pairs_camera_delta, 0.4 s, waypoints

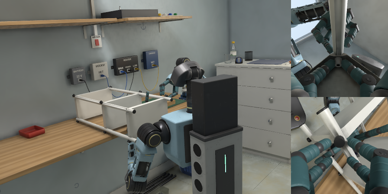R 115 -11 1558, -49 85 -21, -83 -52 -18, 25, tips 18 -21 131, 19 21 131, -19 21 131, -19 -21 131. L 83 23 1542, 66 -75 -4, -60 -50 -63, 112, tips 19 92 115, 19 -92 115, -19 -14 131, -19 10 131. Base. Camera 1346, -8 -97 -23

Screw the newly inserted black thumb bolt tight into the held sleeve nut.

R: position x=+2 y=+0 z=+0 rotation rx=-1.0 ry=+1.7 rz=-0.1 grip=-14 thumb thumb_x=+0 thumb_y=+8 thumb_z=+0 index index_x=+0 index_y=-7 index_z=+0 middle middle_x=+0 middle_y=-8 middle_z=+0 ring ring_x=+0 ring_y=+8 ring_z=+0 | L: position x=+0 y=+0 z=+0 index index_x=+0 index_y=+0 index_z=+0 middle middle_x=+0 middle_y=+12 middle_z=-4 ring ring_x=+0 ring_y=-12 ring_z=-6 | base forward=+0 left=+0 turn_left=+0.0
